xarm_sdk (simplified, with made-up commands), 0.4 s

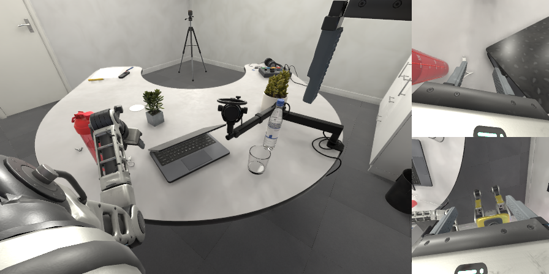R 340 28 483, 0 0 -100, 0 -100 0, 110. L 352 618 110, 41 32 -85, 56 -82 -3, 59. Camera 107 55 571, 61 50 -61, 64 -77 0
right.set_servo_cartesian([340.4, 28.3, 482.8, -179.9, 0.0, 0.0])
right.set_gripper_position(850)
left.set_servo_cartesian([351.6, 618.1, 110.3, -177.7, -31.5, 33.2])
left.set_gripper_position(454)

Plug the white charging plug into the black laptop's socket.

right.set_servo_cartesian([340.2, 28.4, 482.7, -180.0, 0.0, 0.0])
left.set_servo_cartesian([352.3, 624.5, 108.7, -180.0, -30.2, 36.4])
